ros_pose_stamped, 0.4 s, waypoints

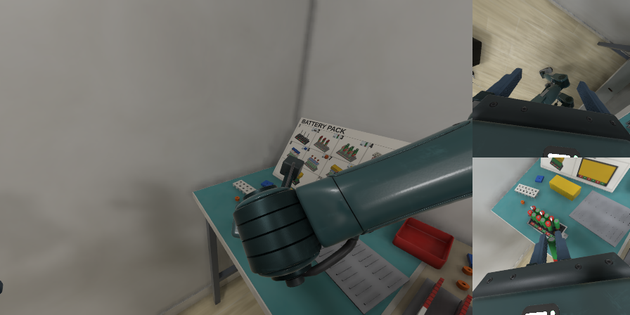R 394 18 180, 73 0 -68, 1 -100 1, 17. L 141 468 141, 0 0 -100, 87 -50 0, 110. Base. Head 14 25. Camera 119 22 447, 88 22 -42, 24 -97 0
right_pose: {position: {x: 0.3937, y: 0.0183, z: 0.1797}, orientation: {x: 0.918, y: 0.005, z: 0.397, w: 0.001}}
right_gripper: {position: 0.0170}
left_pose: {position: {x: 0.1408, y: 0.4685, z: 0.1406}, orientation: {x: -0.866, y: -0.500, z: 0.001, w: 0.001}}
left_gripper: {position: 0.1100}
base: {forward: 0.0000, left: 0.0000, turn_left: 0.000}
head: {pan: 0.244, tilt: 0.433}

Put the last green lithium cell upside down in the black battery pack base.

right_pose: {position: {x: 0.4512, y: 0.0187, z: 0.1783}, orientation: {x: 0.790, y: 0.004, z: 0.613, w: 0.000}}
right_gripper: {position: 0.0090}
left_pose: {position: {x: 0.1408, y: 0.4686, z: 0.1405}, orientation: {x: -0.866, y: -0.500, z: 0.001, w: 0.001}}
base: {forward: 0.0001, left: 0.0001, turn_left: 0.000}
